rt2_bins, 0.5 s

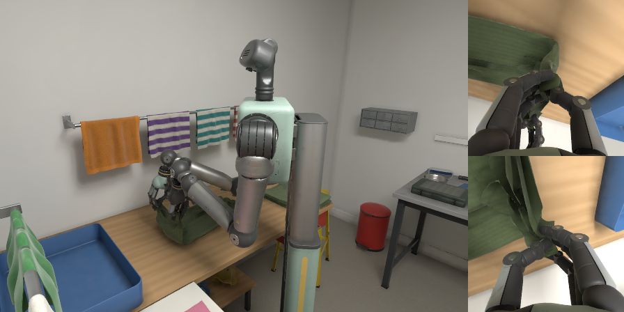R 541 -159 932, 28 9 -96, 74 61 27, 0, tips 0 1 140, 23 -1 142, 0 16 149, -23 0 142. L 415 -60 932, 16 -18 -97, 44 89 -9, 0, tips 0 3 140, 23 3 141, 0 -14 146, -23 -6 144. Base. Camera 63 1017 1550, 9 -95 -30, -100 -10 1

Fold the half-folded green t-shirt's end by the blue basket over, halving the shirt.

0 98 84 147 133 114 128 255 128 128 128 128 128 128 128 128 128 128 127 129 99 83 147 120 119 128 255 128 128 128 128 128 128 128 128 128 128 128 128 128 128 128
